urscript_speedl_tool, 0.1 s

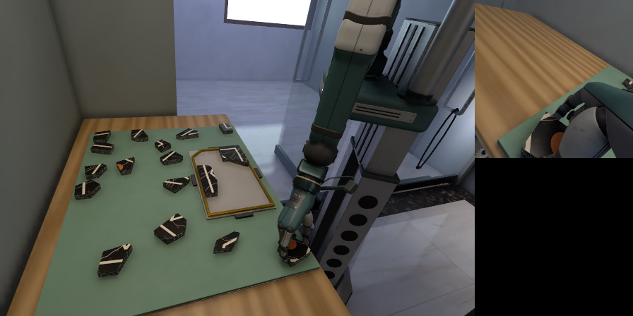R 187 484 357, 20 95 -25, -79 0 -62, 38, tips 15 10 124, 15 82 125, 6 44 67. Base. Camera 515, 6 56 83, 99 -11 0

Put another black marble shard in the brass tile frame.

speedl(in_tool([-0.010, -0.001, 0.005, -0.28, 0.59, 0.47]), a=5)
rq_move(193)
set_thumb([0.000, 0.000, 0.000])
set_index([0.000, 0.000, 0.000])
set_middle([0.000, 0.000, 0.000])
set_base([0.000, 0.000, 0.00])
